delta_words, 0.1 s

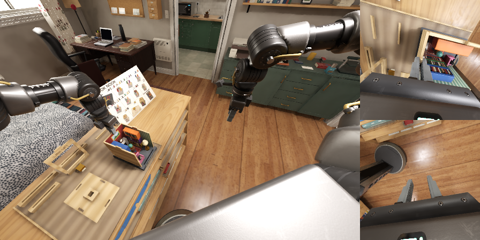R 226 398 386, 0 100 0, 38 0 93, 37. L -358 533 396, 0 100 0, 93 0 -38, 5. Base. Head -18 48. Camera 719, 0 74 67, 100 0 0

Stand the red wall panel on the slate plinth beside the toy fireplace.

R right 0 L right 0 tipaway 0 open 13 B500500500
